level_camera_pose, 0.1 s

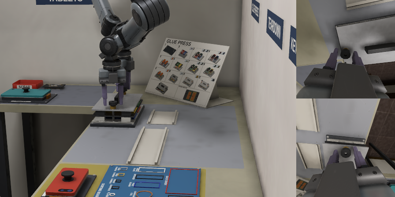R -134 464 1756, 0 100 0, -99 0 -17, 48. L -107 463 1973, -1 100 0, -46 0 -89, 47. Base. Camera 556, 0 25 97, 100 1 0
R466616689500600500401500483048 L473616743499600500454500411047 B500500500

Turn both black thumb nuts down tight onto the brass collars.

R466613689500600500401500483048 L473613743499600500456500410047
